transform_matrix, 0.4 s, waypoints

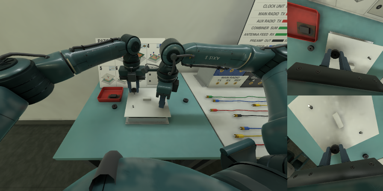R 365 -181 895, 0 -1 -100, 84 -54 0, 27. L 489 -83 891, 0 0 -100, -27 -96 0, 25. Base. Head -16 42. Camera 109 -23 1194, 71 -21 -67, -28 -96 0
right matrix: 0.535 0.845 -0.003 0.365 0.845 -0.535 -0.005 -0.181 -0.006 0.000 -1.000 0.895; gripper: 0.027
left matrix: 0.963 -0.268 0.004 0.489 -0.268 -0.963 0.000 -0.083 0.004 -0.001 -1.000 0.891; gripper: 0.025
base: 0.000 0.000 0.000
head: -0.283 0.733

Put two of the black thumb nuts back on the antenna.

right matrix: 0.536 0.844 -0.003 0.364 0.844 -0.536 -0.006 -0.180 -0.006 0.001 -1.000 0.882; gripper: 0.020
left matrix: 0.964 -0.267 0.004 0.488 -0.267 -0.964 0.001 -0.083 0.003 -0.002 -1.000 0.879; gripper: 0.020
head: -0.280 0.733
